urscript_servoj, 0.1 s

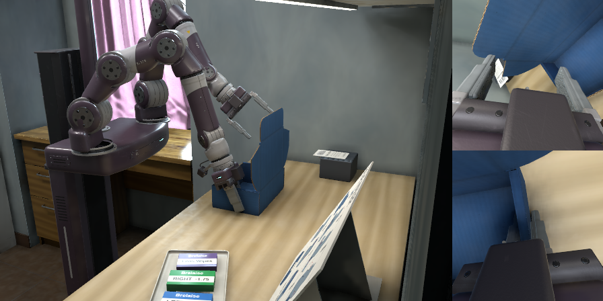R joints -14 35 23 107 -126 12 145, 493 -122 20, 41 -7 -91, -12 -99 3, 13. L joints -27 10 14 121 -121 23 70, 506 50 231, 77 0 -64, -61 -33 -72, 94. Torso joints 687. Base. Camera 797 -1186 535, -29 91 -30, 95 30 -2
servoj([-0.2394, 0.6141, 0.3939, 1.8623, -2.2015, 0.2108, 2.5350]) # right
rq_move(219) # right
servoj([-0.4660, 0.1737, 0.2455, 2.1189, -2.1065, 0.4088, 1.2259]) # left
rq_move(0) # left
set_torso([0.687])
set_base([0.000, 0.000, 0.0000])

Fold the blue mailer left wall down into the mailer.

servoj([-0.2465, 0.6385, 0.3634, 1.8797, -2.1645, 0.2273, 2.4900]) # right
rq_move(255) # right
servoj([-0.4470, 0.2007, 0.1608, 2.0632, -2.1603, 0.3447, 0.9341]) # left
set_base([0.000, 0.000, 0.0003])
